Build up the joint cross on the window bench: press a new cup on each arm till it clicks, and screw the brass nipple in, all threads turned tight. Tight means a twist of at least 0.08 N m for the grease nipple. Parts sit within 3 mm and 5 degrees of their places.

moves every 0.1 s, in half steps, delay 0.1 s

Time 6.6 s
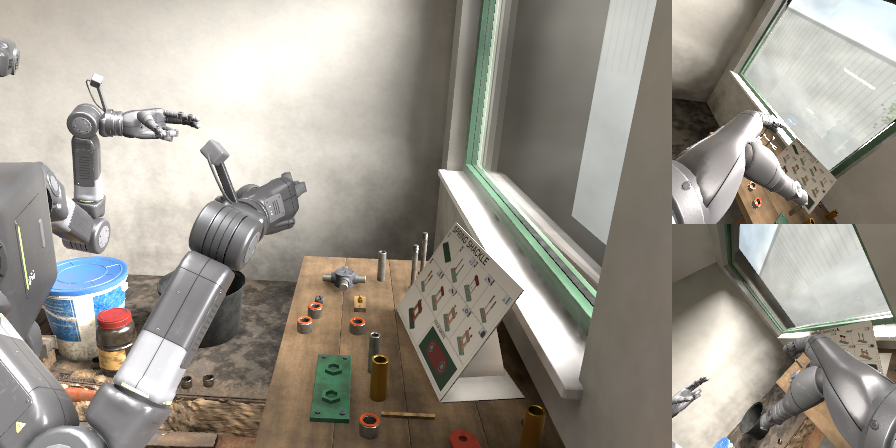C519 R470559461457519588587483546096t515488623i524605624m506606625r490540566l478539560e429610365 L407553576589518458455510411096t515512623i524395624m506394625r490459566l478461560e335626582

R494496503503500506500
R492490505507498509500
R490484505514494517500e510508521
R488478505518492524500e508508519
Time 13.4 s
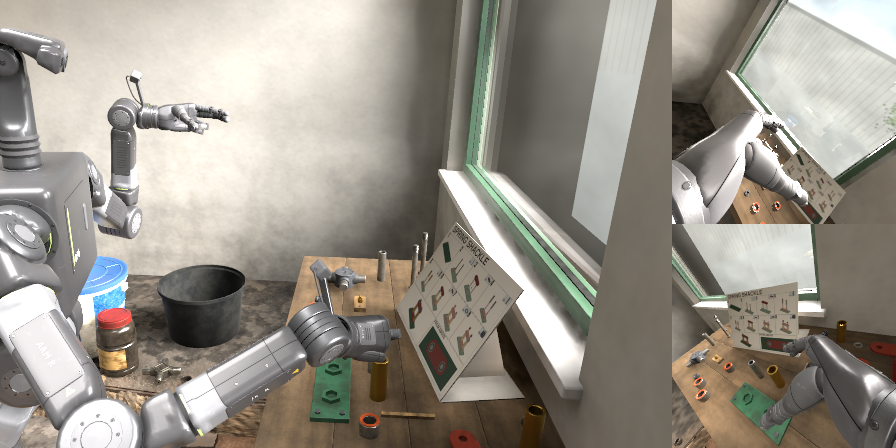C519 R513627466483561577598500522096t515488623i524605624m506606625r490540566l478539560e428619389 L420553601587519454452510413096t515512623i524395624m506394625r490459566l478461560e349626610

R513546491t500507501i500490501m500493500 L540552496501508506500t500493501i500510501m500507500
R522568482t500511501i500486501m500488500 L561574488503510510500t500489501i500514501m500512500
R528578475t500515501i500488500m500488500 L571584483505512512500t500485501i500512500m500512500
R528584473t500512500i500496500m500488500 L575588483505514512500t500488500i500504500m500512500
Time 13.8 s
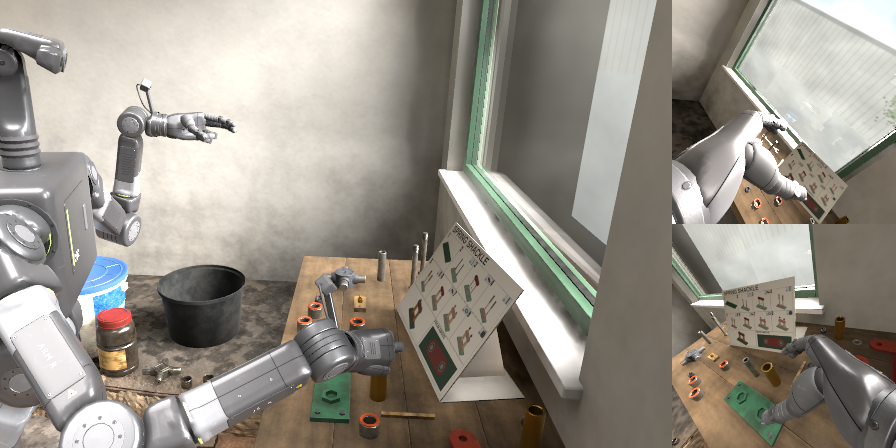C519 R517634464482561577598500522089t515494624i524595626m506600625r490540566l478539560e428622391 L427561600584522451448509415088t515506624i524404626m506400625r490459566l478461560e348630606

R526586474t500504500i500496500m500495500 L577590485503514510500t500495500i500504500m500505500
R520584482t500503500m500495500 L577592485503514510500t500497500i500503500m500505500
R515580493t500509500i500495500r500500499l500500499 L579592483505512510500t500491500i500505500l501500499
R507566505t500502500i500499500 L577590485507512511500t500498500i500501500l501500500
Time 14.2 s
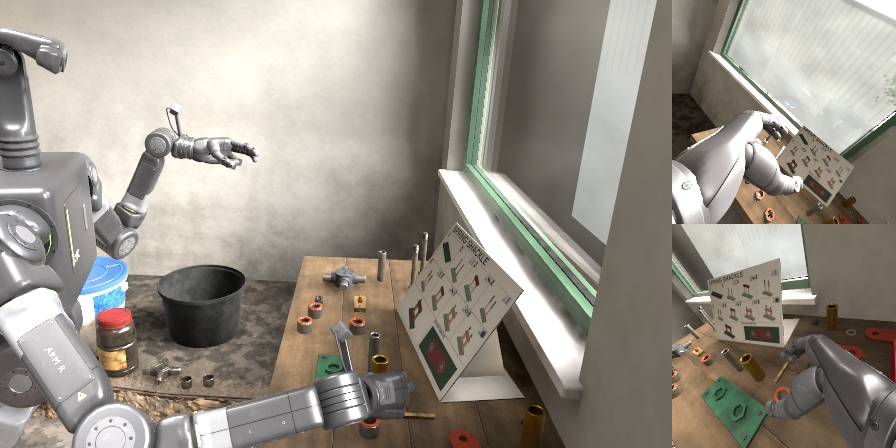C519 R523651458482561577597500522070t515504624i524589626m506590625r490540566l478539560e429626397 L443579596577530444439507421069t515495624i524411626m506410625r490459566l478461560e347636601

R497552514t500508500i500496500m500496500 L577590485507514511500
R493528513t500496500i500501500m501500500l501500500 L577590485505514512500
R493510507t500497500r500500501 L579592483505514510500t500502500
Rm500501500 L579588483507512509500
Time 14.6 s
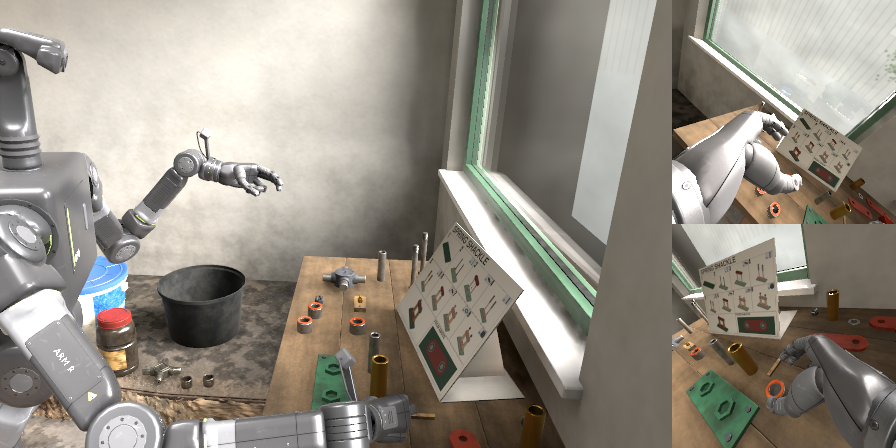C519 R524662460482561577597500522060t515511624i524585626m506586625r490540565l478539559e429629403 L459597591569538438432506427065t515493624i524413626m506413625r490459566l479461560e350638599

L579588483507512509500
L579590485507514509500
R496498500498500500500 L579590485507514509500
L581590484509514509500
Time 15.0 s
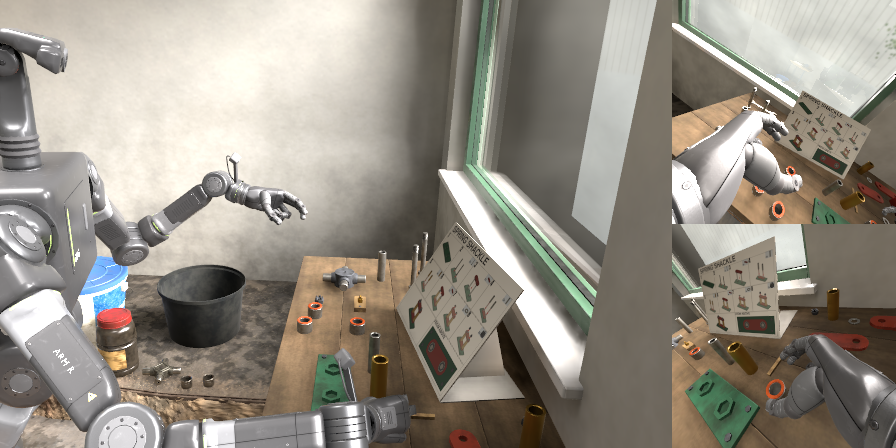C519 R524663460483561577598500522066t515506624i524587626m506587625r490540566l479539559e429629403 L475614587560545434425504434066t515493624i524413626m506413625r490459566l479461560e358639598

L581588484509512509500
L581588484509514509500
L581588482509514509500
L581588482509514509500
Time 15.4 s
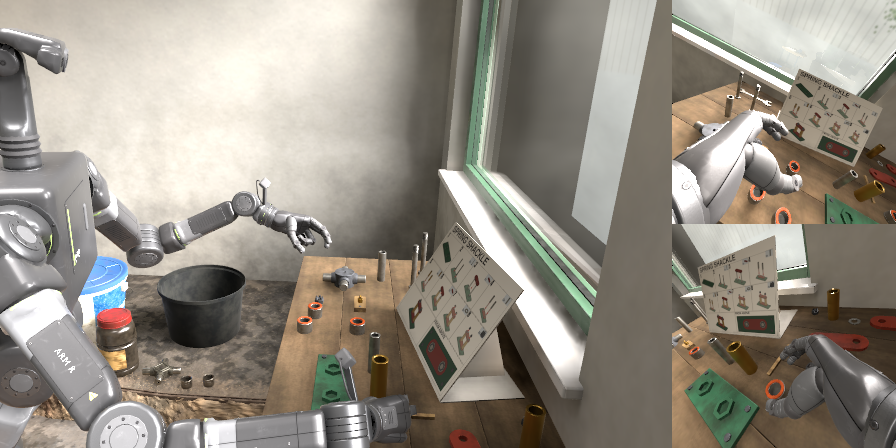C519 R524663460482561577597500522066t515506624i524587626m506587625r490540566l479539559e430629403 L491632583550552431418502442066t515493624i524413626m506413625r490459566l479461560e371638595

L581586482509512507500
L577586481509512507500
L568584480509510505500
L550574477504506504500
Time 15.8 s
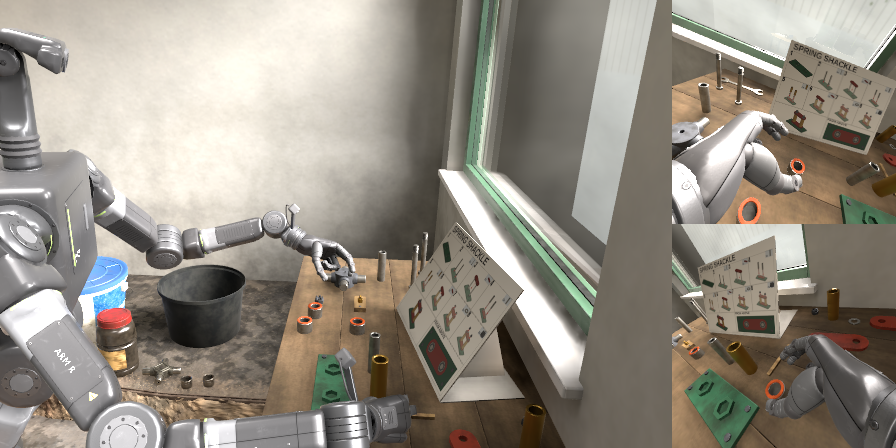C519 R524663460482561577597500522066t515506624i524587626m506587625r490540566l479539559e430629403 L507650578540559430413501451066t515493624i524413626m506413625r490459566l479461560e386636589

L530558479502502502500
L513534487
L501514494
hold
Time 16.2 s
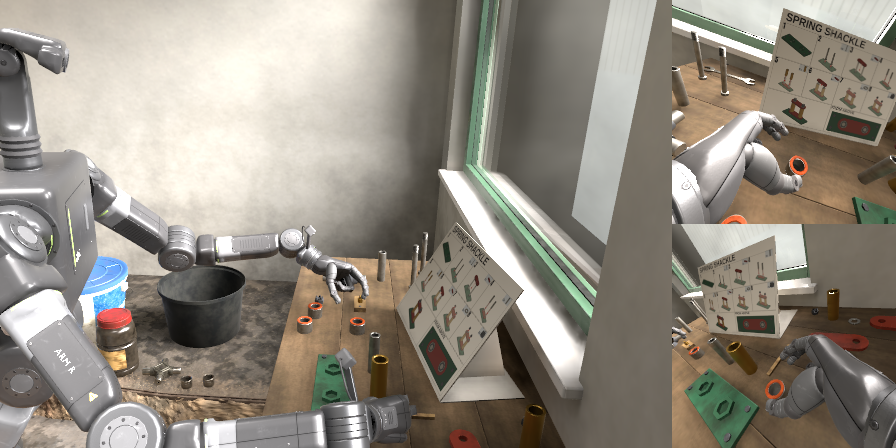C519 R524663460482561577597500522066t515506624i524587626m506587625r490540566l479539559e429629402 L515663574536561430411500454066t515493624i524413626m506413625r490459566l479461560e395634582

hold
R494498501
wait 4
L494500503
L492500505
hold
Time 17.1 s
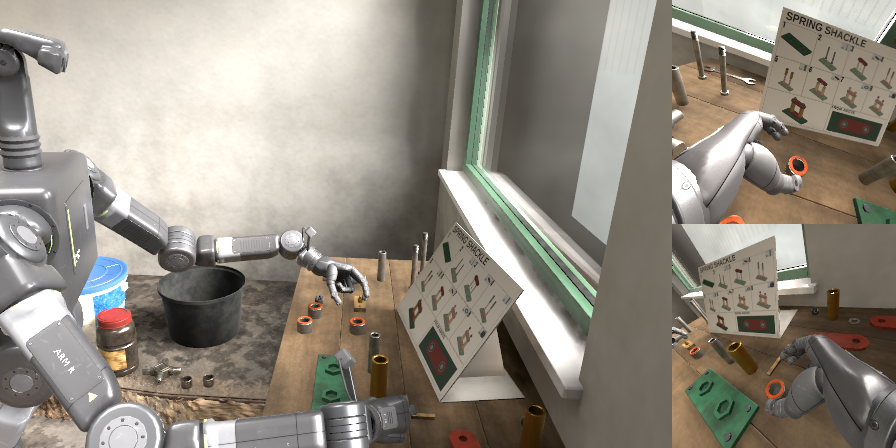C519 R524663460482561577597500522066t515506624i524587626m506587625r490540566l479539559e429629402 L515663574537562430411500453066t515493624i524413626m506413625r490459566l479461560e395634582

L494500503
hold
hold
R493510507 L499512492
R491524513 L504524482
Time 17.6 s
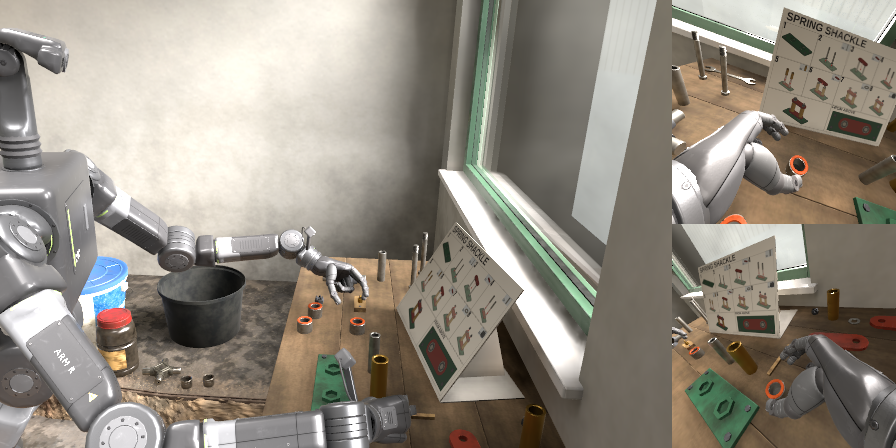C519 R524663460482561577597500522066t515506624i524587626m506587625r490540566l479539559e429629402 L515663574537562430411500453066t515493624i524413626m506413625r490459566l479461560e395634582

R492536519498502500500 L508534475
R492536519t500503500i500498500m500497500 L508536475t500497500i500502500m500503500
R490534521t500505500i500496500m500495500 L504536478500500500500t500495500i500504500m500505500
R490532521500502498500i500496500m500495500 L504534478i500504500
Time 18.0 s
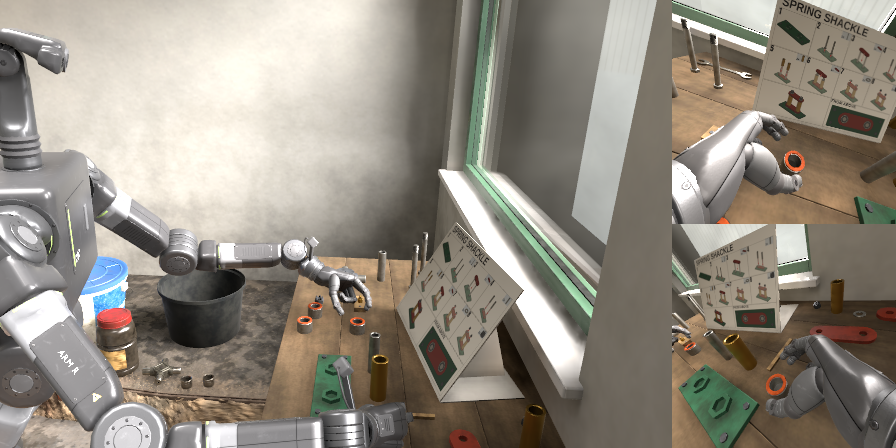C519 R523670464483562577598500522064t515507624i524587626m506586625r490540566l479539559e429631406 L517669569537561430411500454063t515492624i524413626m506414625r490459566l479461560e397635579

R490532521t500505500i500496500m500495500 L502534482t500495500i500505500m500505500
R490528517t500504500i500496500m500496500 L502530482t500496500i500505500m501504500
R491516511t500499500i500500499m500499500 L499520490t500499500i500501500m500501500
Rt500506500i500497500m500497500r500501499 Lt500493500i500503500m500503500r500500499l500500499
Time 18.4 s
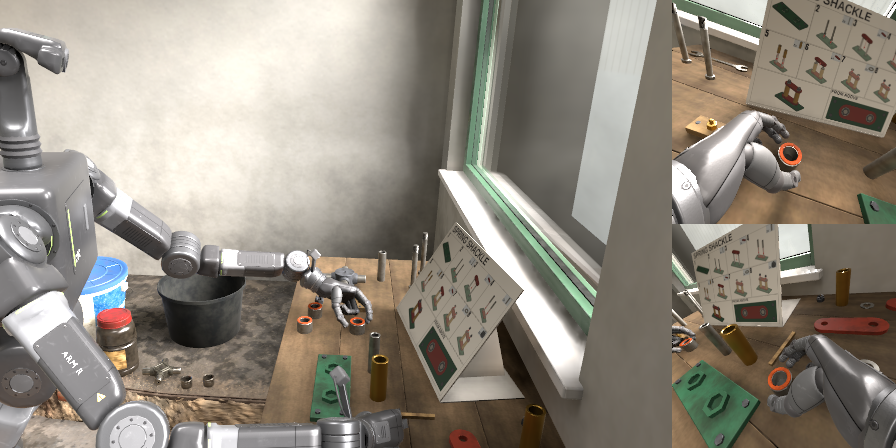C519 R523676467483561577598500521053t515513624i524581626m506580625r490540566l479539559e429634410 L519676565536561430411500454052t515487624i524419626m506420625r490459566l479461560e400635574

Rt500501500m500499500r500501500 Lt500499500m500501500r500501500l500500499
Rt500505499i500497500m500497499r500500499 Lt500496500i500503500m500503500
Rt501511498i499493499m500493498r500500497l500500498 Lt501489498i499507499m500507498r500500498l500500498
Rt500504500i500495500m500495500r500500501l500500501 Lt500496500i500505500m500505500r500500501l500500501
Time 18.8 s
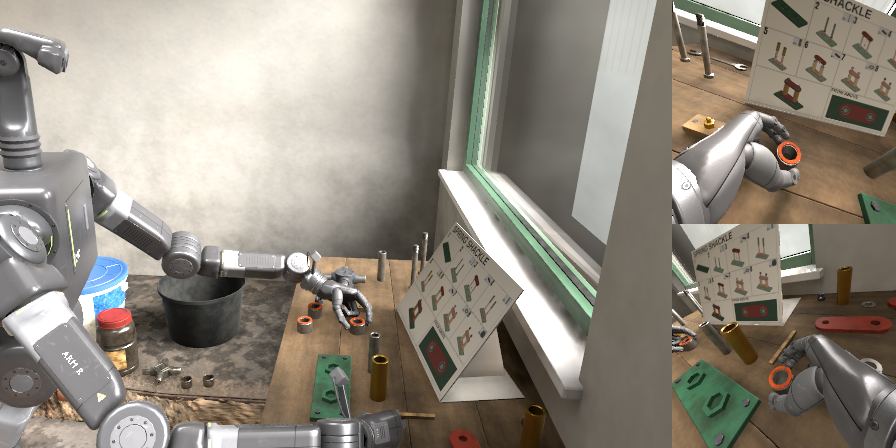C519 R523677468483562577598500521047t515516624i524579625m506578625r490540566l479539559e429634410 L519677565536562430411500454047t515483624i524422626m506422625r490460566l479461559e401635574

Rt500503501i500495501m500496501r500500501l500500501 Lt500497500i500505500m500505500
Rt499496501i500496501m500502501 Lt499504501i500504500m500498501
Ri500495500 Li500505500
Ri500493500 Lt500497500i500502500m500502500
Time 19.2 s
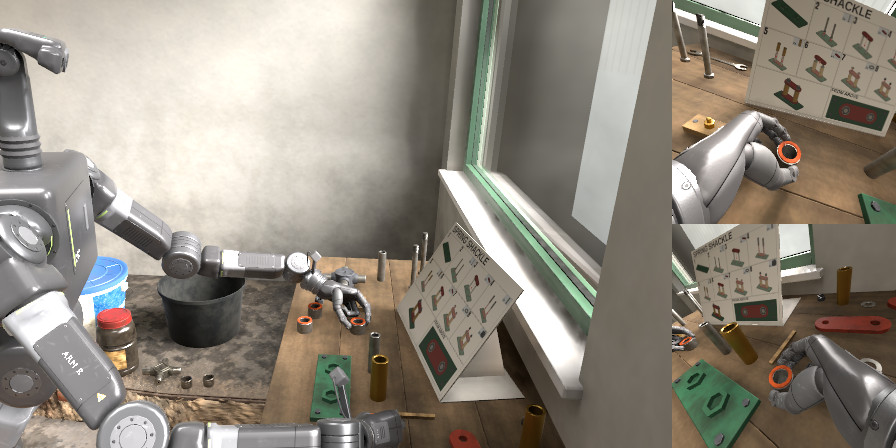C519 R523677468483562577598500521040t515519625i523572626m506574625r490540566l479539560e429634410 L519677565536562430411500454039t515481624i524427625m506426625r490460566l478461560e401635574

Rt500498500i500493500 Lt501487498i500505499m500507499r500499498l500500498
Rt501507499i500496499m500497499l500500499 Lt502478495i499508498m500511497r500500497l501500497
Rt501516497i499494498m500493498r500500497l500500497 Lt502477494i499511497m500510497
Rt501519496i499494497m500492498l501500497 Lt502477494i498513497m500511497r500500497l501499497
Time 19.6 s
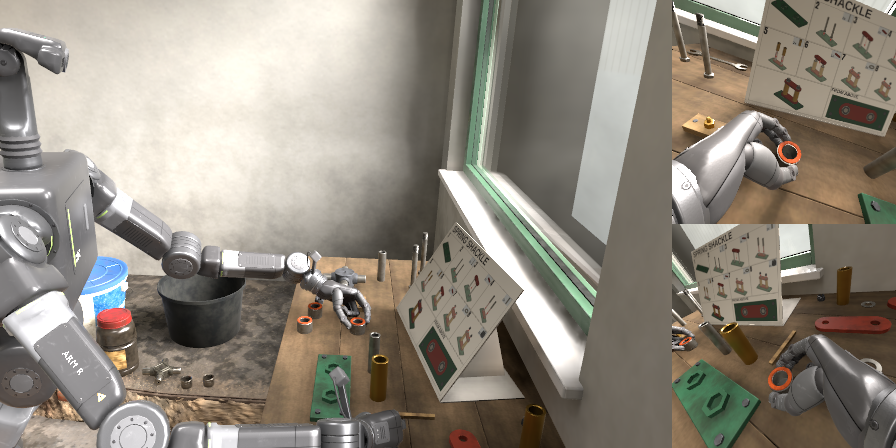C519 R523677468483562577598500521038t515518624i524568626m506574625r490540566l479539559e429634410 L519677565536562430411500454034t515478624i524429625m506428625r490460564l479461558e401635574

Rt501515497i499492498r500500497 Lr500500497
Rt502515497i499489497m500494499r500500497l501501497 Ll501500498
Rr500500497 Li499513497r500500497l500500498
Rt502516497m500493498
Rr500500497l500500498 Lr500499497l500500498
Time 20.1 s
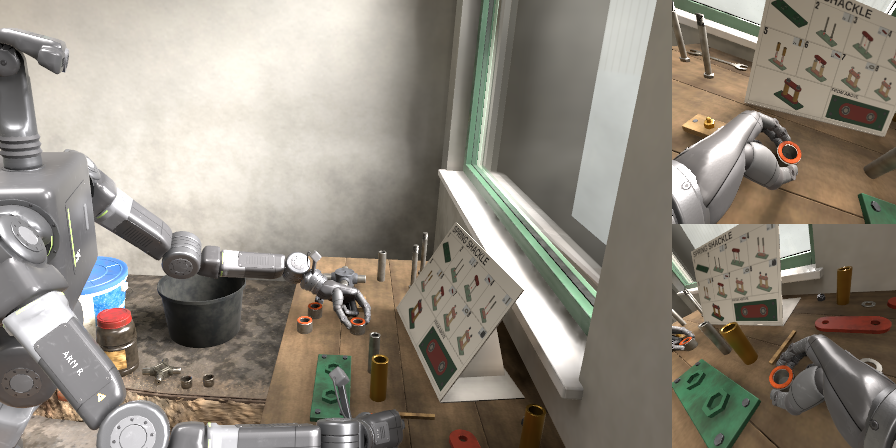C519 R523677468483562577598500521034t515521624i524569625m506571624r490540561l479540555e429634410 L519677565536562430411500454034t515478624i523429625m506429625r490460561l479460555e401635574

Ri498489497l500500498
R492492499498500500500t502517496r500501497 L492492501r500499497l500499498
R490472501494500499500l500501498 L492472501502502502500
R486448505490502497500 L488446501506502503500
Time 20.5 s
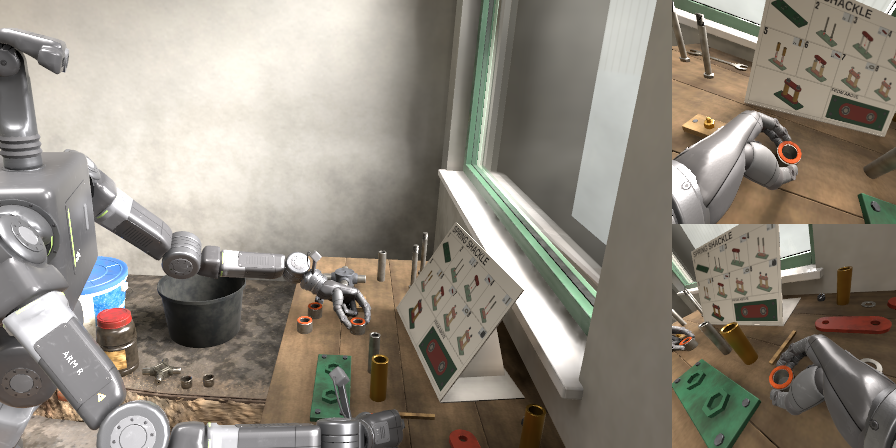C519 R523676468483562577598500521034t515521624i523568625m506571624r490540559l479540553e428634410 L519676565536562430411500454034t515478624i524429625m506429625r490459558l479460553e401635574

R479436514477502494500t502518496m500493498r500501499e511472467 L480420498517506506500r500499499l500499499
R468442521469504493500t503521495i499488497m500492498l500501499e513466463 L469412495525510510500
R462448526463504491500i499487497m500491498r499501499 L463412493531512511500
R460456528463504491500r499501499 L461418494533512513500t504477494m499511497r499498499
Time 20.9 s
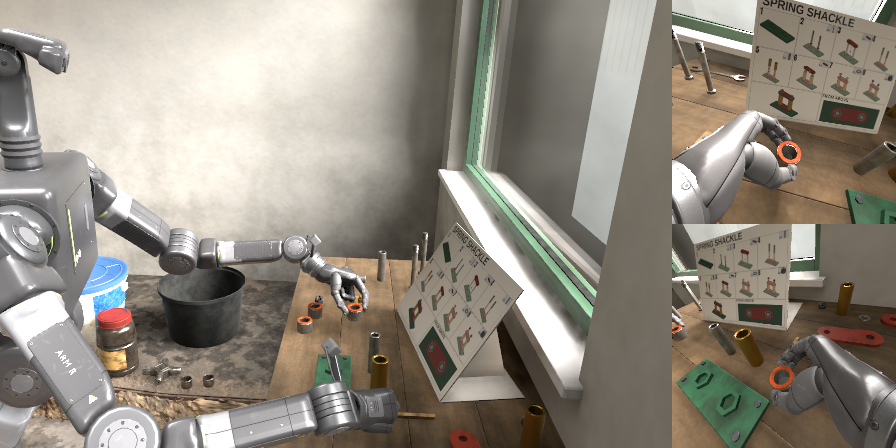C519 R519667470486572568598499520033t514521624i523568625m506571624r490541557l478541551e427630401 L516663565531570436410501457031t514476624i524430625m506431625r490458556l478459551e397634580

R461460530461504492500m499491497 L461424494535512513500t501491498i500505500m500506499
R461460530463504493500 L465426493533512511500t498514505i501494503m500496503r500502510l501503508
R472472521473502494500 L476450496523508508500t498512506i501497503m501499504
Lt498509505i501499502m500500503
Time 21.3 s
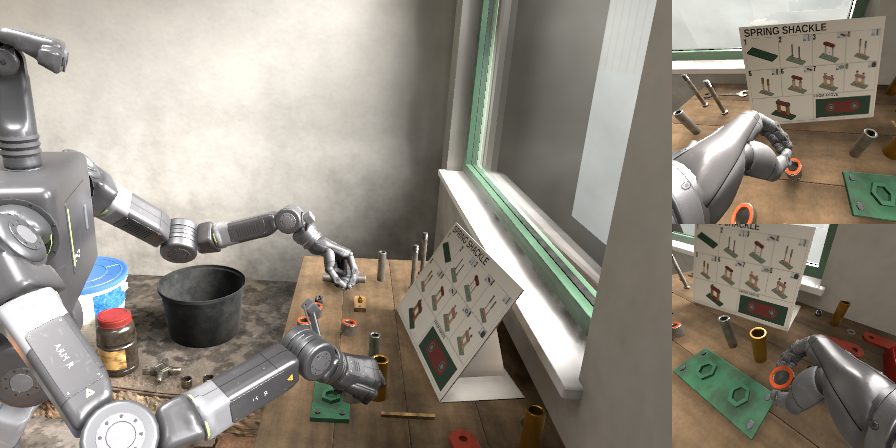C519 R513659474493588548598499518033t514521624i524568625m506571625r490542556l478542551e429626397 L509648564520586453406503465000t517456620i523442624m506441622r490458557l478459552e396629587

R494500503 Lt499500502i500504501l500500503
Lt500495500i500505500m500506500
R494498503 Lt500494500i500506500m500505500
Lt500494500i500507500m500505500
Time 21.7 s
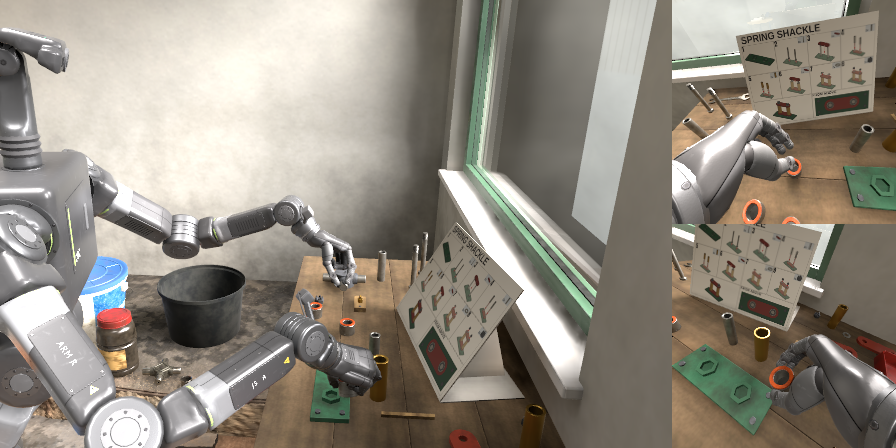C519 R512658475494590543598498518033t515521624i524568625m506571624r490542556l478542551e430625398 L507645563518588456406502466008t515464625i524442626m506442626r490460566l479461560e397628588

L494502503t500504500i500497500m500496500
L495508511492502497500t500512500i500489500m500489500
L496516522484502496500t500517500i500483499m500484500
L499528534473504492500t500519500i500481500m500482500
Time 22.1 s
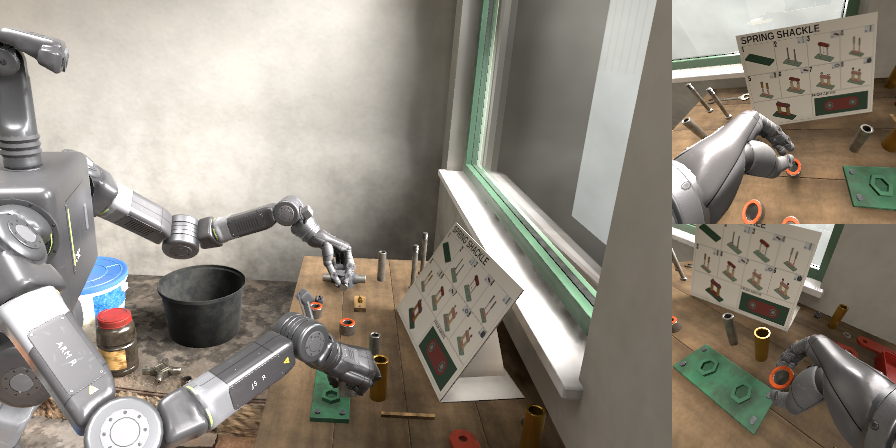C519 R511658475494590543598498518033t515521624i524568625m506571624r490542556l478542551e430625398 L507646564518587455406502467008t515464625i524442626m506441626r490460566l478461560e397628588

R496498502 L500534538469504491500t500519500i500482500m500482500
L500534542467504491500t500518500i500482500m500482500
L500536540467504491500
L499544532469502491500
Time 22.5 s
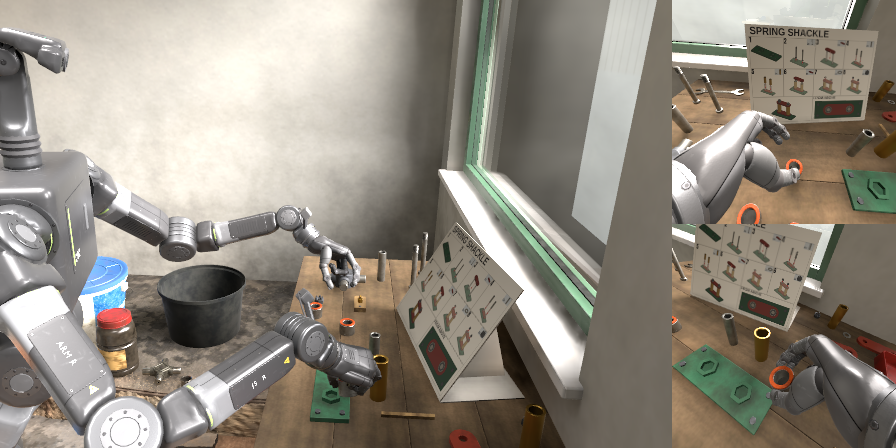C519 R512658475494590543598498518033t515521624i524568625m506571624r490542556l478542551e430625398 L508651570521576438405501470053t515487625i524419626m506419626r490460566l478461560e394630589

L500550520473502492500
L502548504482502496500
L503538492
L499522490
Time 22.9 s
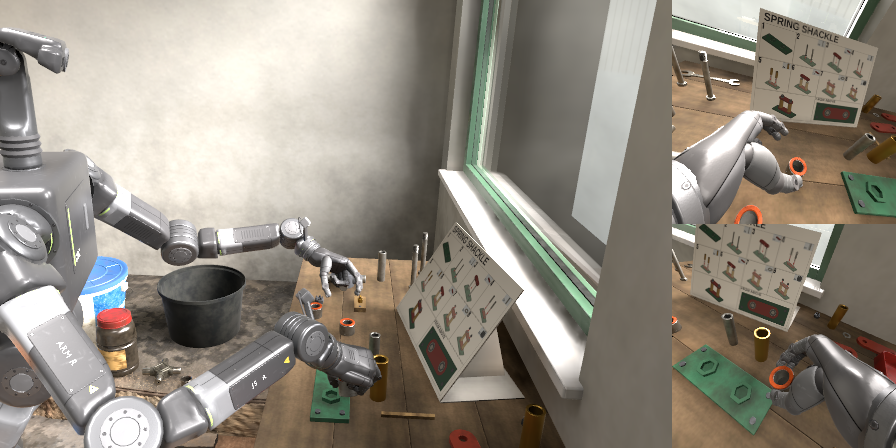C519 R512658475494590543598498518033t515521624i524568625m506571624r490542556l478542551e430625398 L509659574522562425404500472066t515493625i524413626m506412626r490460566l478461560e396631585

L496510496
L494504501
hold
hold
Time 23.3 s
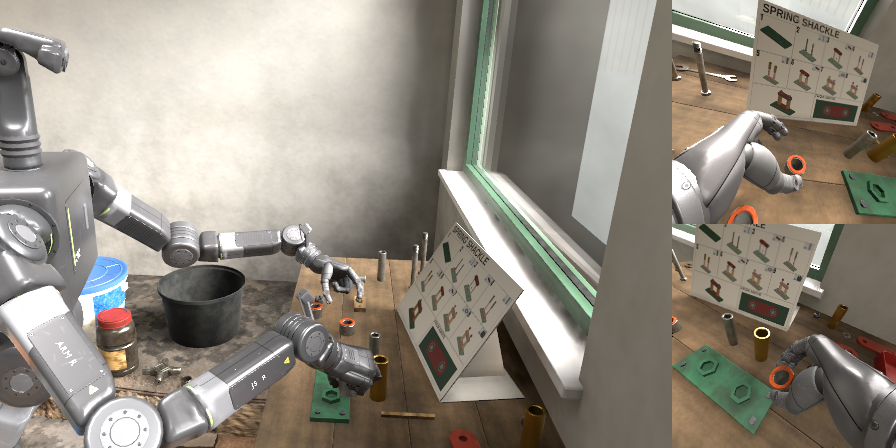C519 R512658475494590543598498518033t515521624i524568625m506571624r490542556l478542551e430625397 L510662572522562425404500472066t515494625i524413626m506412626r490460566l478461560e397632583

hold
L497512492
L501526484498498498500
L502536478
L502536478t500499500i500502500m500503500
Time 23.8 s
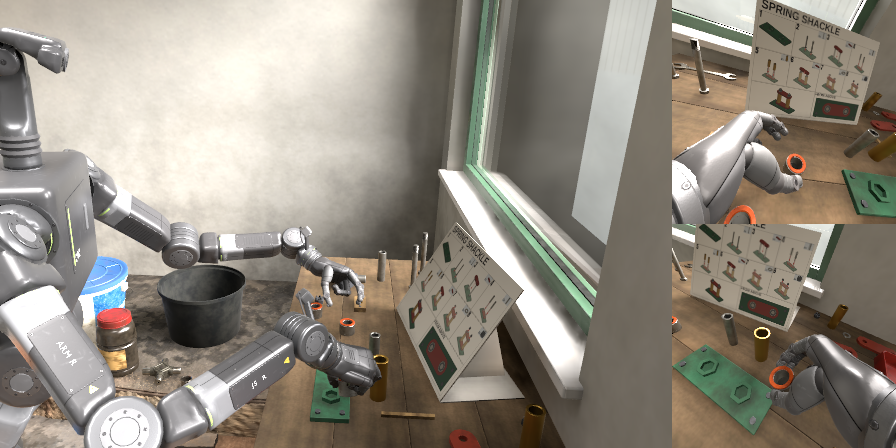C519 R512658475494590543598498518033t515521624i524568625m506571624r490542556l478542551e430625398 L510665571522562425404500471066t515494625i524413626m506412626r490460566l478461560e398632582

L502536478t500497500i500504500m500505500
L500534480i500504500
L500532480t500497500i500505500m500505500
L498528482t500497500i500505500m500505500
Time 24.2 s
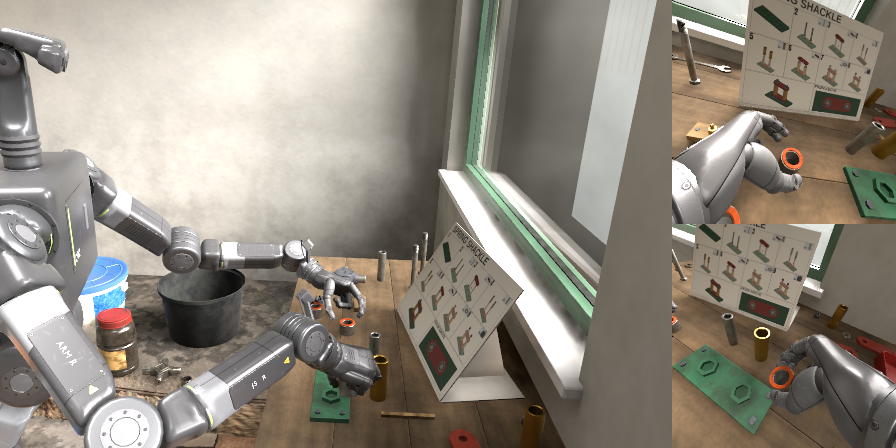C519 R512658475494590543598498518033t515521624i524568625m506571624r490542556l478542551e430625398 L512672566523561424404500471060t515492625i524416626m506416626r490460566l478461560e400633578

L497518488t500497500
Lt500497500
L494500501t500496500i500501500
Li500502500m500503500
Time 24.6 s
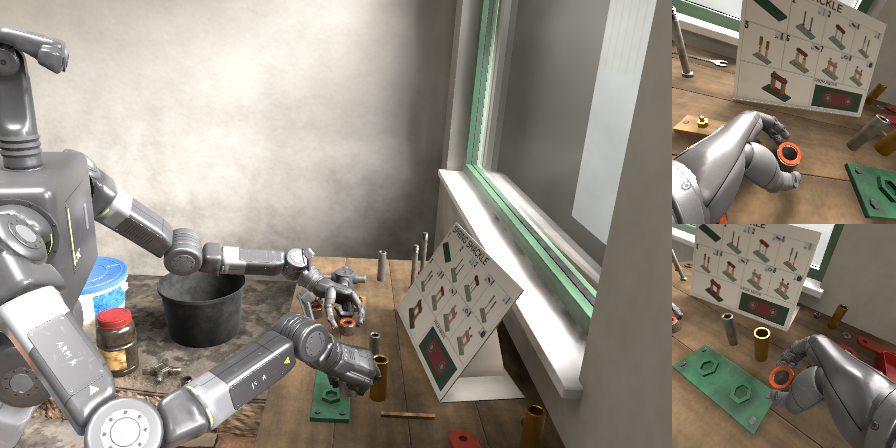C519 R512658475494590543598498518033t515521624i524568625m506571624r490542556l478542551e430625398 L512676564523561424404500471052t515488625i524421626m506421626r490460566l478461560e401633576

Rt504522495i498488497m500490496r500501499 Lt500490499i500507500m500507499r500500498l500499498
Lt500497500i500505500m500505500r499500500l501500500
Lt500496500i500505500m500505500r500500501
Lt500501500i500506500m500505500r500500501
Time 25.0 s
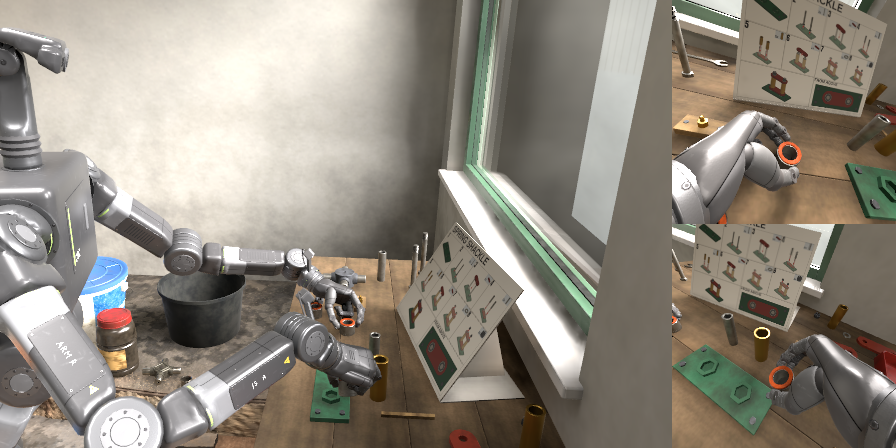C519 R512658475494590543598498518033t516521624i524568626m506570624r490543556l478542551e430625398 L512676564523561424404500471041t515482624i524426626m506427625r490460565l479461559e401633576

Lm500505500
Li500506500m500502500
Lt500491499i500503499m500502499r500500499l500500499
Lt501482497i499505498m500505498r500500497l500500498
Rt501522495m500491497 Lt502474494i499509497m500510496l500500497
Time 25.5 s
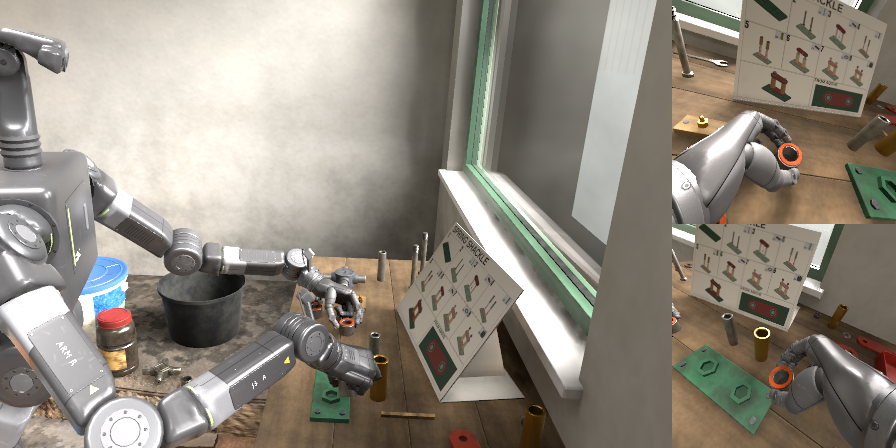C519 R512658475494590543598498518033t516521624i523568626m506570624r490543556l478542551e430625398 L513676564523561424404500471037t515483624i524431626m506431625r490460566l479461560e401633576

Lr500500497
Li498512497m499512496r500500497l501499497
Li498512497r500500497
Lr500500497l501499498
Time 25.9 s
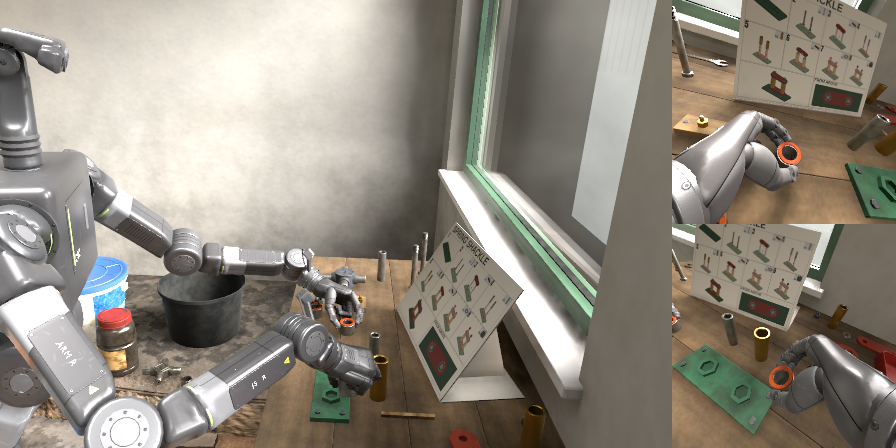C519 R512658475494590543598498518033t515521624i523568625m506570624r490543556l478542551e430625398 L512677564523561424404500471034t515480624i524430625m507430625r490460562l479461556e401633576

Lt502477494r500500497l500500498
hold
Lr500499497l500500498
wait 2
L496498500r499499499l500499499
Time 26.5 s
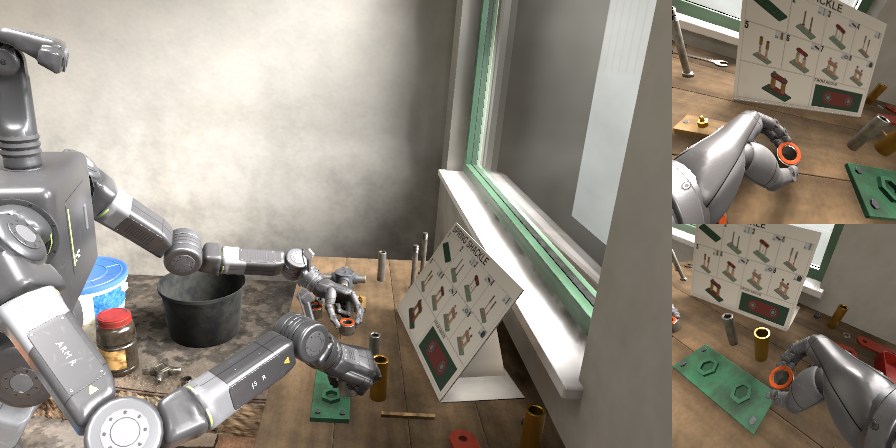C519 R512658475494590543598498518033t515521624i523568625m506570624r490543556l478542551e430625398 L512676564523561424404500471034t515480624i524431625m506431625r490459557l479460552e401633576

hold
hold
Lt501477494r500499499l500499499
hold
R490498505494500499500 L492486501502500500500
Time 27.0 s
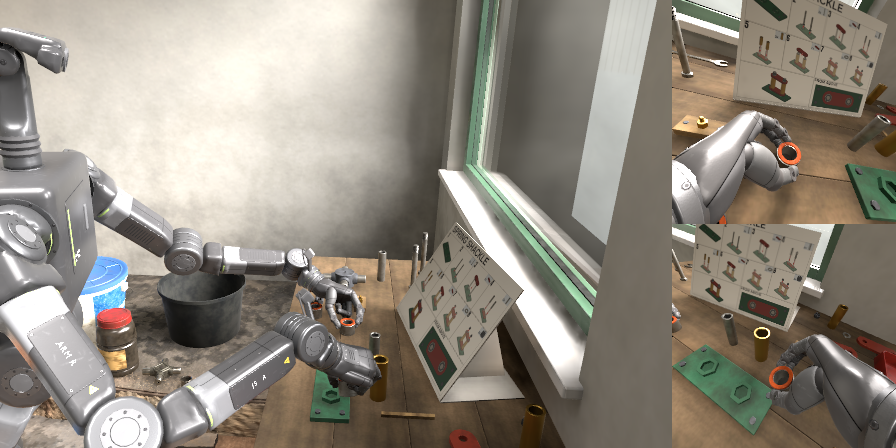C519 R512658475494590543598498518033t515521624i523568625m506570624r490543556l478542551e430625398 L513676564523561424404500471034t515480624i524431625m506431625r490458556l478459551e402633575

R483494508486502497500 L492462501504500500500
R473490515475502494500 L488436499510502503500
R465488517467504493500 L478418498523504506500
R464488519463504493500 L471416495533504507500
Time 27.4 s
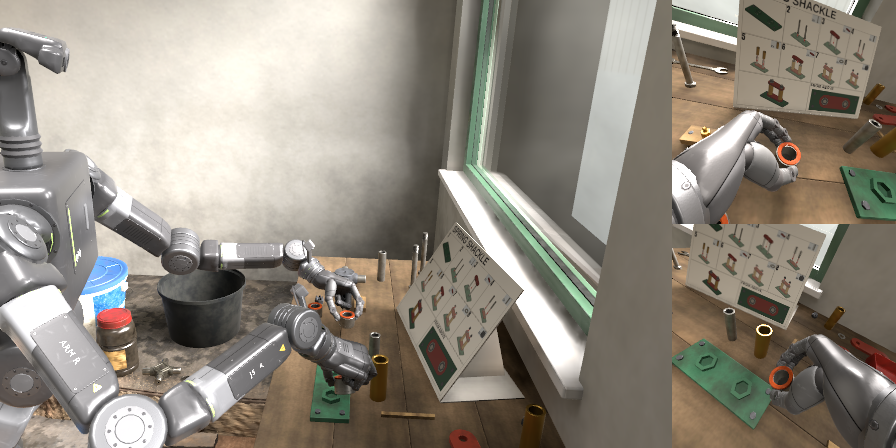C519 R509657476497594533599498517033t515521624i523568625m506570624r490543556l478542551e430625398 L512669564521566428404500472034t514480624i524431625m506431625r490458556l478458551e399634578

R464490519461504494500 L469422493535504507500
R464490519461504494500 L469424493535506507500
R463490517461504494500 L469424493535506507500
R467490517465504493500 L471432495533504507500
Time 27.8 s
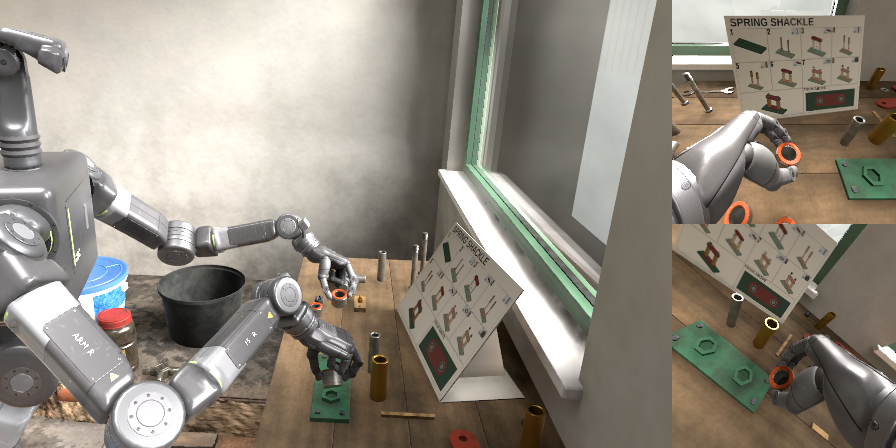C519 R502655478502600508599497514033t515521624i523568625m506570624r490543556l478542551e435624404 L506654563516582446403502476034t514480624i524431625m506431625r490458556l478458551e394632586

R473492515471504495500 L477446494527504506500e535464505
R481494510480502498500 L484464498516502504500
R488496505 L490482501508502501500
hold
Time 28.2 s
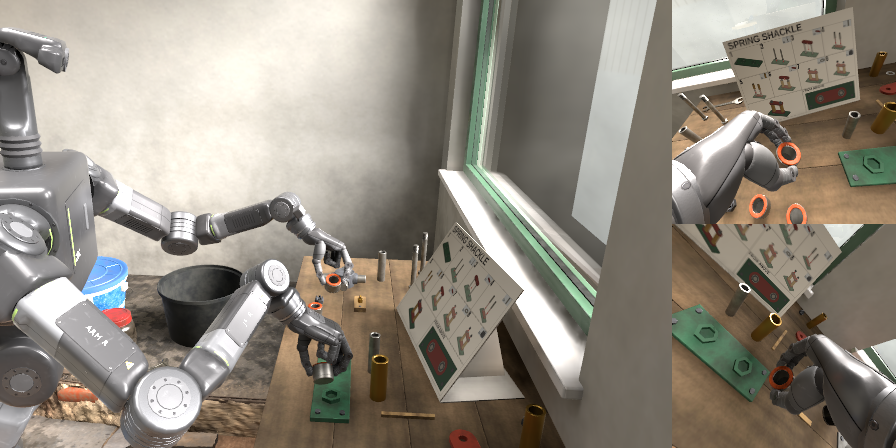C519 R498654479505599490599496512033t515521624i524568625m506570624r490543556l478542551e438623411 L503644562512591460403503478034t515480624i524431625m506431625r490458556l478458551e395627591

hold
hold
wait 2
B501504499
B504510499
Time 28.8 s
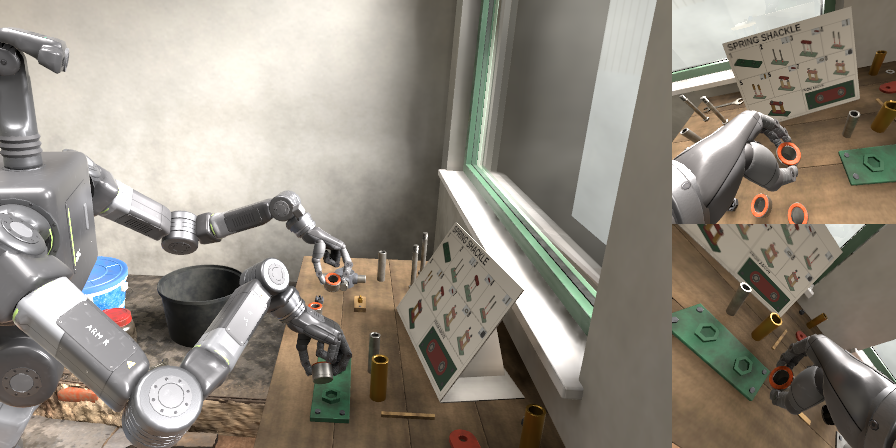C519 R498654479505599490599497513033t515521624i524568625m506570624r490543556l478542551e438623411 L502644562511591460402503478034t515480624i524431625m506431625r490458556l478458551e395626591

B507518498
B510526497
B513532496
B515538495
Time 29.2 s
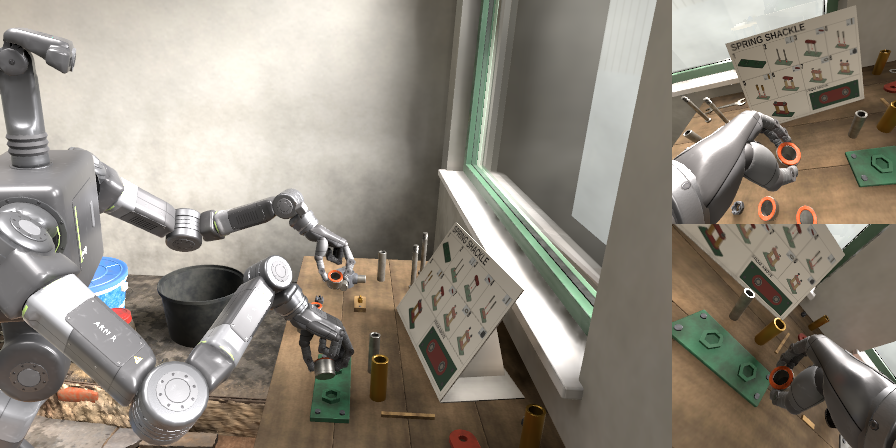C519 R499654485504599490599497512033t515521624i524568625m506570624r490543556l478542551e439623419 L504644568511591461402503479034t515480624i524431625m506431625r490458556l478458551e397626599

B517544494
R503504492500502500500 B520549494
B522554493
B523558492
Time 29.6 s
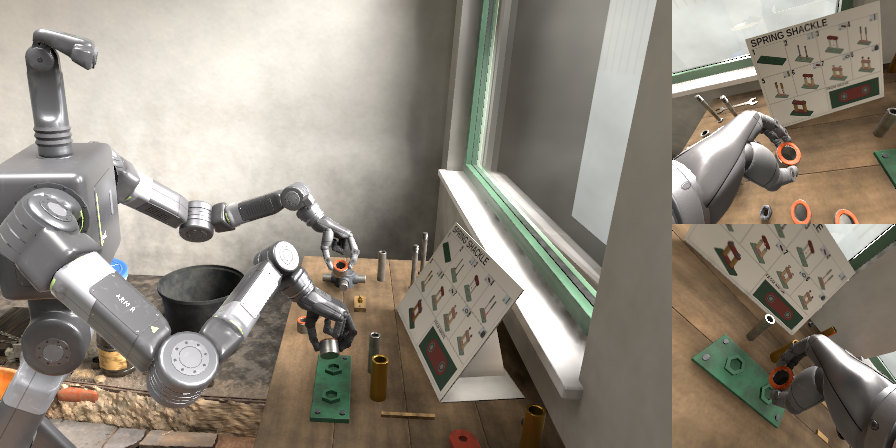C519 R502654503505599490599496510033t515521624i524568625m506570624r490543556l478542551e441623437 L508644586511591460402503481034t515480624i524431625m506431625r490458556l478458551e403626618

B524562492
Rt502522494i499489497m499490496 Lt503477494r500499500 B525565493
B526566492
L507512515 B527567491
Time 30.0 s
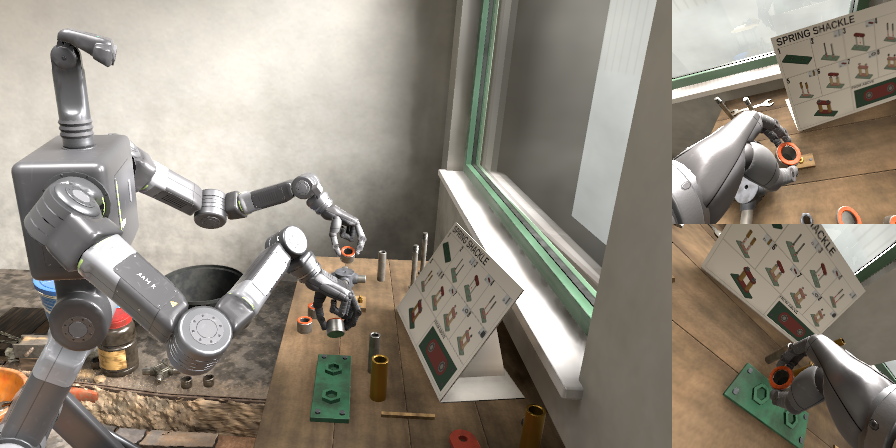C519 R505653526505599490600496507033t515521624i524568625m506570624r490543556l478542551e445623466 L514643609510591460402504483034t515480624i524431625m506431625r490458556l478458551e410626644

B526565491
B526565491
B524562491
B523560492
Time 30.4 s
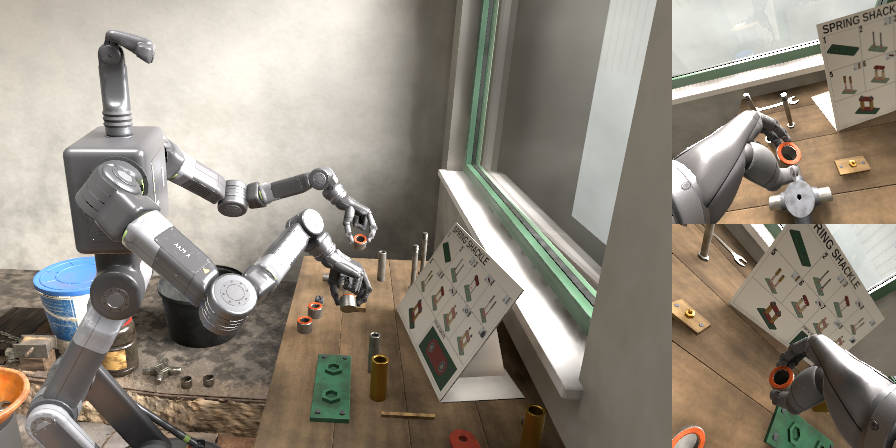C519 R513654556504599489600496505033t515521624i524568625m506570624r490543556l478542551e450623495 L523644638509591459401503485034t515480624i524431625m506431625r490457556l478458551e420626674

B522557493
B521554494
B519552497
B518544494
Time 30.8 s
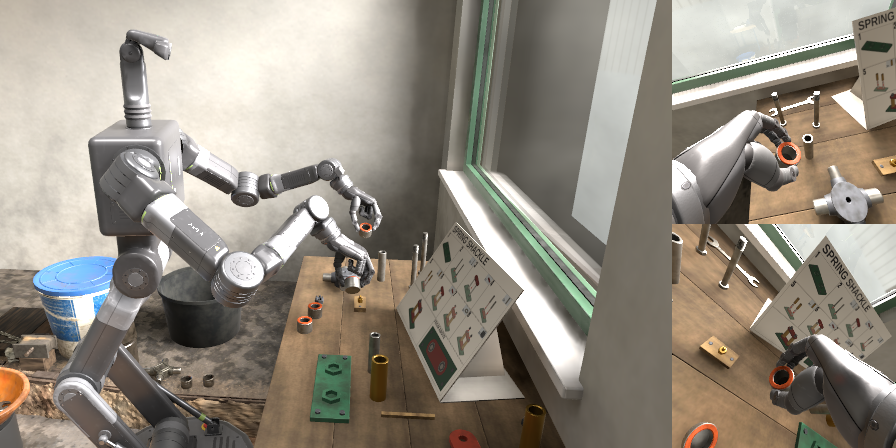C519 R516652579505599489600495502033t515521624i524568625m506570624r490543556l478542551e453623518 L528643661509591459401504488034t515480624i524431625m506431625r490457556l478458551e429626698

B516538493
B514532493
B510522495
B506515497
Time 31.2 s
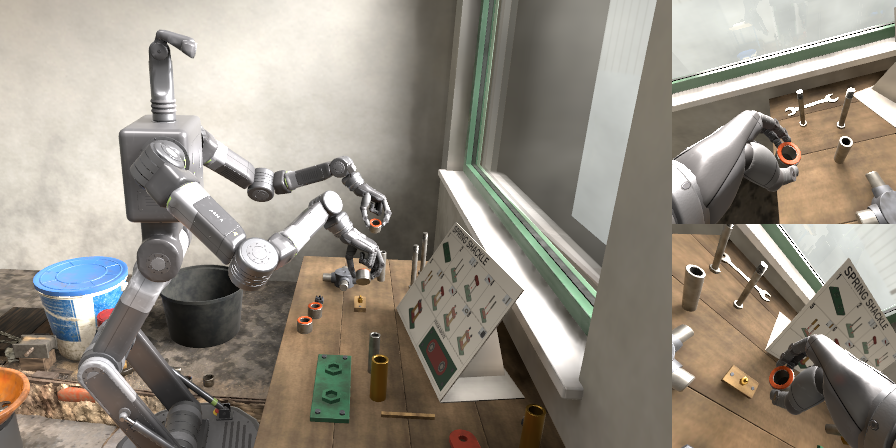C519 R523654594503599489600497501033t515521624i524568625m506570624r490543556l478542551e455623533 L537644676507591459401503490034t515480624i524431625m506431625r490457556l478458551e436626714

B503509500
hold
hold
hold
